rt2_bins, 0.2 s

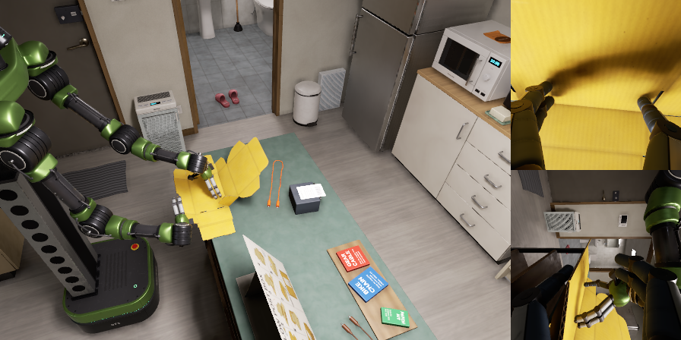R 501 -182 901, -4 100 -4, -9 3 100, 59, tips 0 -41 146, 12 35 147, -12 35 146. L 673 -64 859, 29 -2 -96, -3 100 -3, 122, tips 0 70 145, 12 -69 147, -12 -69 147. Base. Camera 598 -1238 2064, 17 70 -69, 97 -25 -2

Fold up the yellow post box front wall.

0 143 130 142 123 117 127 165 128 128 128 128 128 128 128 128 128 128 128 128 128 128 128 12 128 128 128 128 128 128 128 128 128 128 128 128
